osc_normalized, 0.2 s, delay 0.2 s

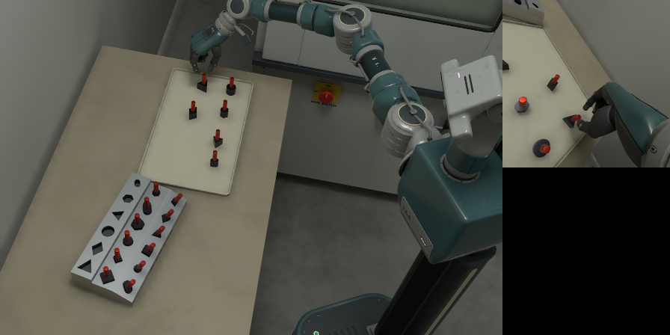R 340 -732 889, 1 -1 -100, 100 0 1, 11, tips 15 28 125, 15 65 126, 7 44 74, -10 40 66, -22 39 60. Base. Camera 803 566 2213, -28 -55 -79, -94 34 10

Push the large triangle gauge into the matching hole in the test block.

[-0.004, -0.004, -0.095, 0.007, 0.004, 0.000, 0.77, 0.000, 0.000, 0.000, 0.000, 0.000, 0.000, 0.000, 0.000, 0.000, 0.000, 0.000, 0.000, 0.000, 0.000, 0.000, 0.000, 0.000, 0.000]
